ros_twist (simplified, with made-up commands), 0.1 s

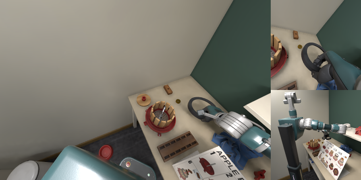R 481 -242 193, 1 0 -100, 100 -4 1, 10, tips 15 36 123, 24 62 125, 7 60 125, -10 42 56, -21 41 51. Base. Camera 122 23 762, 56 24 -80, 39 -92 0

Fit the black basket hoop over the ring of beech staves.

twist: {linear: {x: -0.034, y: 0.029, z: 0.111}, angular: {x: 0.01, y: -0.01, z: 0.32}}
gripper: {position: 0.000}
thumb: {thumb_x: 0.000, thumb_y: 0.000, thumb_z: 0.000}
index: {index_x: 0.000, index_y: 0.000, index_z: 0.000}
middle: {middle_x: 0.000, middle_y: 0.000, middle_z: 0.000}
ring: {ring_x: 0.000, ring_y: 0.000, ring_z: 0.000}
little: {little_x: 0.000, little_y: 0.000, little_z: 0.000}
cmd_vel: {linear: {x: 0.000, y: 0.000}, angular: {z: 0.00}}
